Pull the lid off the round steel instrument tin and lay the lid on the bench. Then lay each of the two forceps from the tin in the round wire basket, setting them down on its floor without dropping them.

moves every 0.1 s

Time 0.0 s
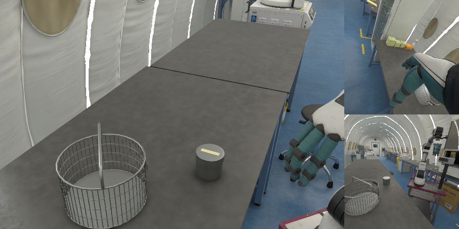C531 R567584353500600500406500465096t515488623i521606624m504606625r487607622e668563415

R502499500
Rt500499499i500502499
Rt500492497i500509496m500505498r500503499
Rt499485492i500515491m500514492r500509495
Rt501480487i500522485m500516489r500515490
Rt501483487m500515488r500517488
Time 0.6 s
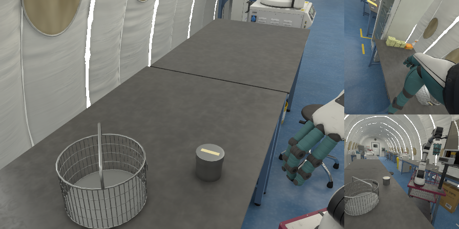C531 R568584354500600500406500465096t515474616i521619617m504618619r487615617e669563415

Rt499490492i500510491m500509492
Rt500495495i500505495m500508493r500508494
Rt500498497r500506495
Ri500501499r500504496
R500499500
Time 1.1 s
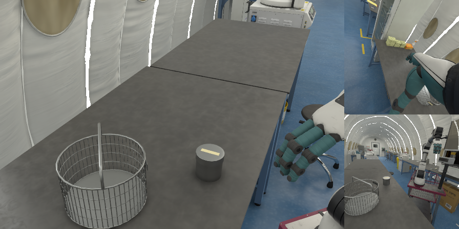C531 R568584354500600500406500465096t516464607i521630607m504630608r487630605e669563415

R498500502501501501500
R493501506501502502500
R488503512502503502500
R482506518503505503500
R477508523504506504500
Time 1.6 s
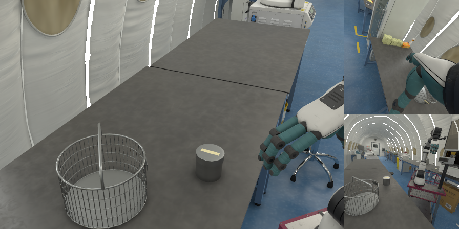C531 R561586359497600503405498470096t516464606i521630607m504630608r487631604e668562413

R474510529505507504500
R471512535506508505500
R469514541507509506500e497498486
R469516549509509506500e496497484
R470518556511509505500e494497485
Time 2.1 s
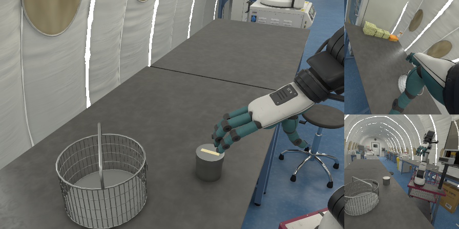C531 R544593380490598516402492484096t516464606i521630607m504630608r487631604e666561407

R473520562512510505500e493497486
R477522569513510505500e492497485
R483523572514508504500e491497485
R489525577515507502500e489496485
R497527580515507501500
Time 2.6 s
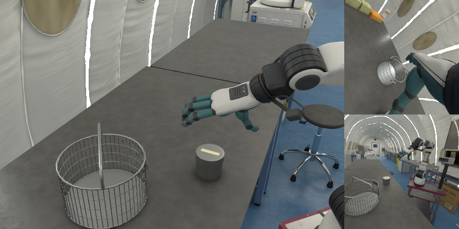C531 R531606419488591540401488498096t515464606i521630607m504630608r487631604e661559400

R505530580516506500500
R514532578516505498500
R523535575515503496500
R528531571515500496500
R523511561516495501500
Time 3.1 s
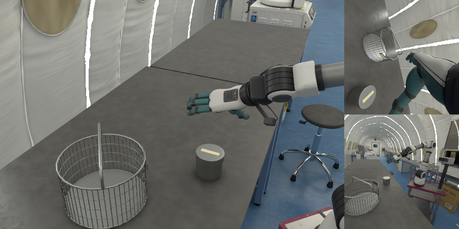C531 R538623462495577564400492502096t515464606i521630607m504630608r487631604e653557394

R514485549518489507500
R508469534519484510500
R503472514521478505500e501501489
R493491486524469494500e500501494
R485510461527462485500e498500497
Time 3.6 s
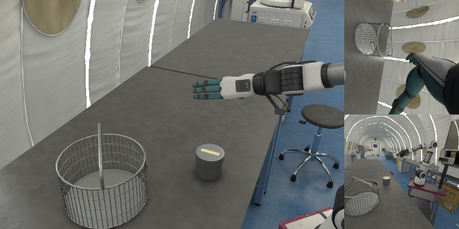C531 R539614475462548579408492460096t515464606i521630607m504630608r487631604e653557389

R485523447528459481500e498500500
R491529441527457481500e499500501
R500535440524456481500e498499502
R509540439522454480500e497499503
R518544448519455479500e489497504
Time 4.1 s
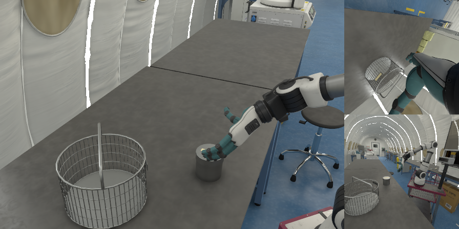C531 R535631443420535548472549417096t515464606i521630607m504630608r487631604e652557389

R515540479510466483500e468492511
R505529513500480489500e450489521
R499521533494490494500e446491529
R500518537492495498500e450495535
R503516536492496500500e458499538
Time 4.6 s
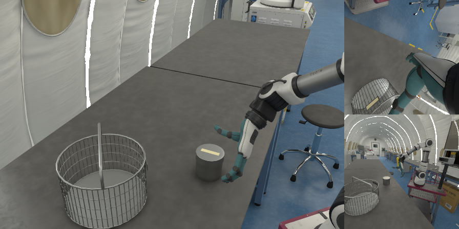C531 R538648447415549517513552415096t515464606i521630607m504630608r487631604e630553401

R506516536492496501500
R509515535492497503500
R512515534491497504500e476508546
R514513532492498506500e483510546
R516512532492499507500e488512546
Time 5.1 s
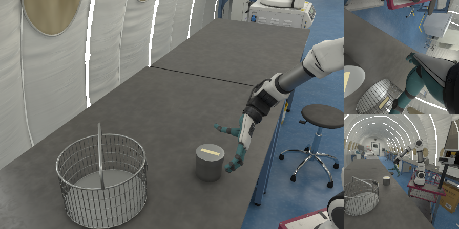C531 R543657466411545503516538409096t515464606i521630607m504630608r487631604e614557425

R516511528493499507500e493513543
R518511528493500508500e497514542
R518510526494500509500e500515540
R518508523495500508500e503515536
R519507522495501508500e505515533
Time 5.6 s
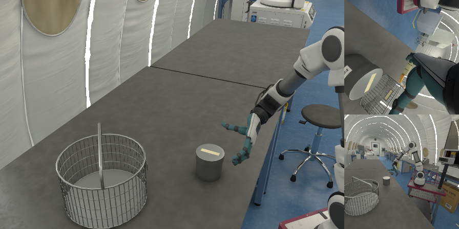C531 R551663481405532497512528405096t515464606i521630607m504630608r487631604e613564447

R518506519496502508500e506514529
R517506516496502508500e507514526
R516505514497502507500e508513523
R515504512498501506500
R512503510498501505500
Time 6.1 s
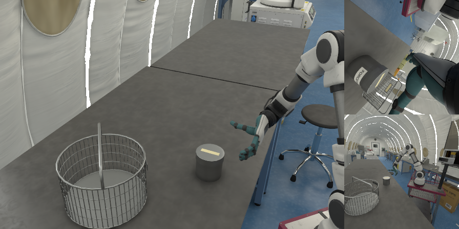C531 R559666490402519498506522403096t515464606i521630607m504630608r487631604e616571460

R510502508498501504500
R508501505499501503500
R505500502500501502500
hold
R502498500
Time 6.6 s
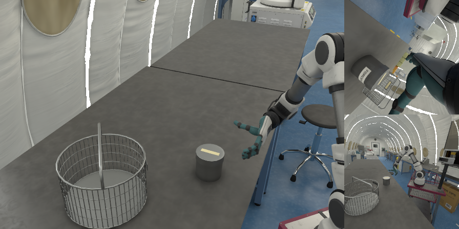C531 R562667493401514500503521402096t515464606i521630607m504630608r487631604e618574464

hold
hold
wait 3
R502497498
hold
hold
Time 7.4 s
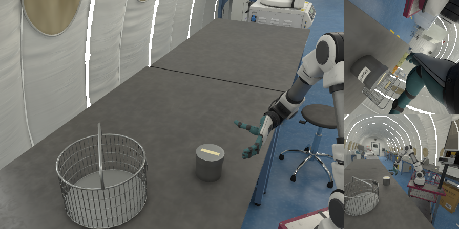C531 R563667493401514500503521402096t515464606i521630607m504630608r487631604e618573463

hold
R498507500
R495518500
R491528500
R488534500
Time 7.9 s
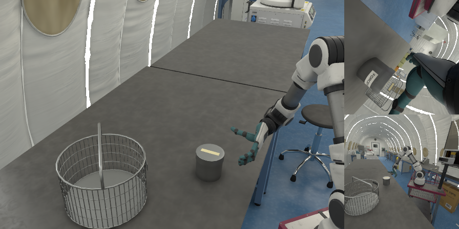C531 R559677493401514500503521402096t515464606i521630607m504630608r487631604e616578469

R485539500
R484538500e491527527
R481530500
R479520500
R476511499
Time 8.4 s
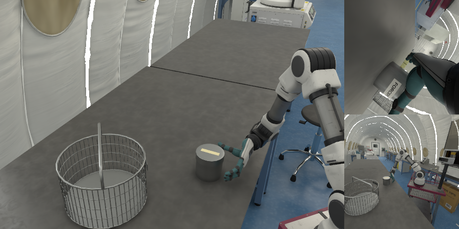C531 R548693493401514499504521402096t515464606i521630607m504630608r487631604e610590481

R477505500
R479501500
R484499500
R492498499
R499498499
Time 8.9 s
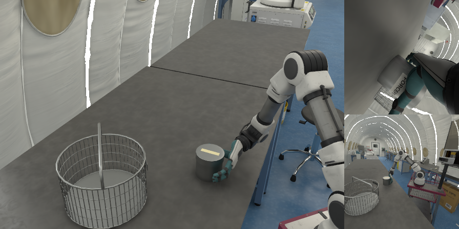C531 R539695493401514500503521402096t515464606i521630607m504630608r487631604e605592481

hold
Rt500504504i500495505m500495505r500495505
Rt500505505
Ri500494505r500495504
Rt500503503i500493505m500495504r500494505
Rt500503502i500493505m500495504r500494504
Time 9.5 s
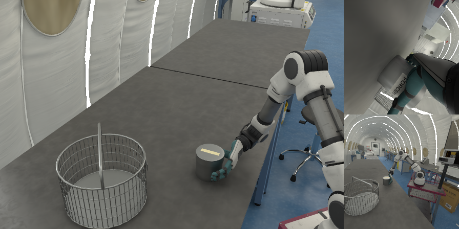C531 R539695493401514500503521402096t515468611i521623613m504625613r487625610e605592481

Rt500503502i500494504m500495504r500495504
Rt500503502i500494504m500495504r500494504
Rt500503502i500495504m500495504
Rt500503502i500495503m500495504r500495503
Rt500504502i500494503m500494503r500495503
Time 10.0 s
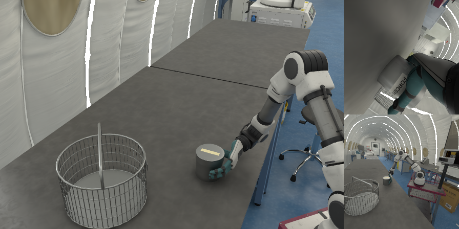C531 R539695493401514500503521402096t515474615i521614620m504617620r487616616e605592481

Rt500505503i500498501m500494503r500495503
R501498500t500505503m500494503r500496503
Rt500504503m500495503r500496503
Rt500504502m500495502r500495503
Rt500504502m500495502r500494502
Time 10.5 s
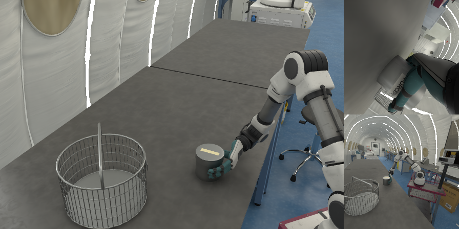C531 R539695493401514500503521402096t515480619i521613620m504608624r488609621e605592481

Rt500506503m500495501r500494501
Rm500501500r500495500
Rt500504503r500495500
Rt500504502r500495500
Rt500505502r500499500
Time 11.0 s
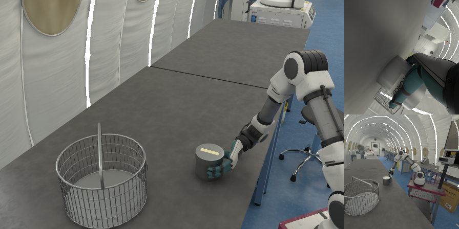C531 R539694493401514500503521402096t515486623i521613621m504608625r488602621e605592481

Rt500505502
Rt500501500i500498501m500499500r500502500
Rt500511503i500492503m500496501
Rt500523504i500485504m500492501
Rt500533503i500481505m500490501r500499501
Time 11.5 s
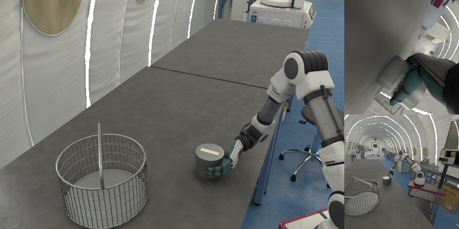C531 R539694493401514500503521402096t515492624i521609622m504606625r488603621e605592481

Ri500484504m500490501
Rt500532502i500482505m500488501r500495501
Rm500487501r500496501
hold
R501497499
R500489499
R499478498
R495468492
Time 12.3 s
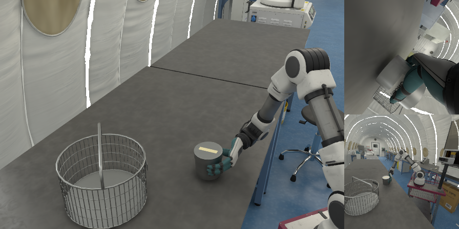C531 R539690493401514500503521402096t517494625i522608623m504604625r488601622e605589478

R488465484
R480470475
R473478468t498532502i498482505m500489501r500498500
R470483464
R470484464
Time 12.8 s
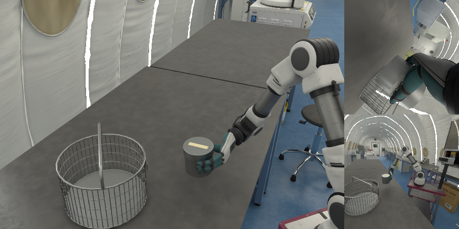C531 R527677479401514500503521402096t517494625i522609623m504604625r487601622e602578465

R470484463
R470485463
R471485464e492491483
R471485464
R473486467t497532502m501490501r501498500
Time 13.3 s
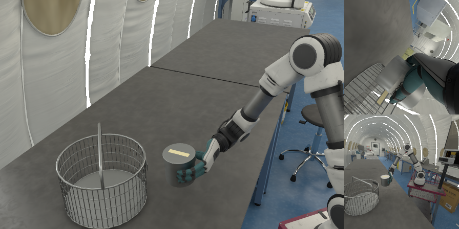C531 R509670458401514500503521402096t517494625i522609622m504604625r487601622e597572453

R477487471
R483490478
R490493486
R496495493
R500496497
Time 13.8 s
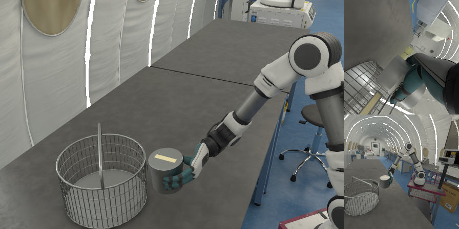C531 R501666448401514500503521402096t516494625i522609622m505604625r488601622e594569447

hold
hold
R495498501m500489501r500497501
R490498502
R488498503
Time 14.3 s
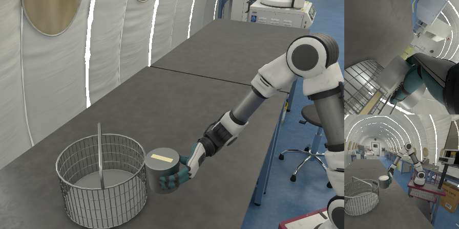C531 R497666449401514500503521402096t516494625i522609623m505604626r488601622e593570448

R488497503
R489497502
R490498502
R495501501
R498503500
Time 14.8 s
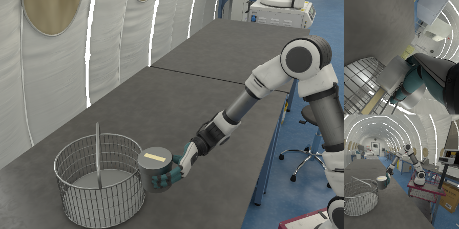C531 R492667450401514499504521402096t515494625i522609623m504604626r488601622e590572450

R501504500
R501505500
R501505500
R501504499i498483504r501498500
R501505499
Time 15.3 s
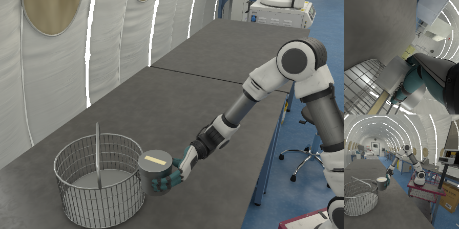C531 R492671450401514500503521402096t514494625i521608623m504604626r488601622e588574452

R501505499
Rt501532502r500496501
hold
hold
R503493499
R507487498t503532503i498485504
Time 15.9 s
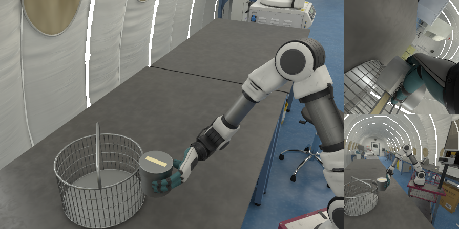C531 R492671450401514500503521402096t515494625i521607623m504604626r488601622e588574452

R517489497
R526495497
R533502508
R535506521t497532502i500484504r500498500e514503515
R535510531
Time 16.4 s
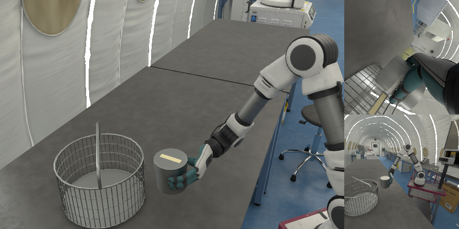C531 R506671454401514500503521402096t518494625i520608623m504604626r488601622e595572453

R533512534
R532512536
R532511537t497531502r500496501
R533512537
R532512536
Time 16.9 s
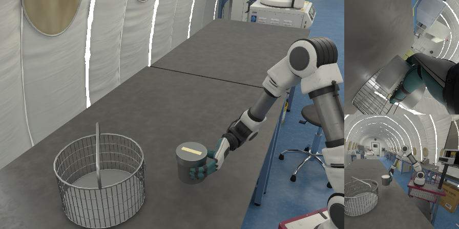C531 R523678474401514499503521402096t517494625i521607623m505604626r488601622e600578464

R533512537
R531513536
R526514530
R521515523t496531502
R512516512
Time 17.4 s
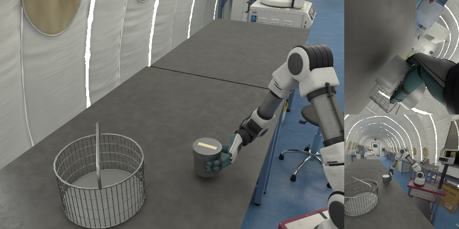C531 R538687492401514499504521402096t517494625i521607623m505604626r488601622e605587476

R504516504
R501513499
R501509499t497523503i500489504m500491501r500497500
R501504499t499508501i500496501m500497500r500499500
Rt501500500i500501499m501501500r500501500
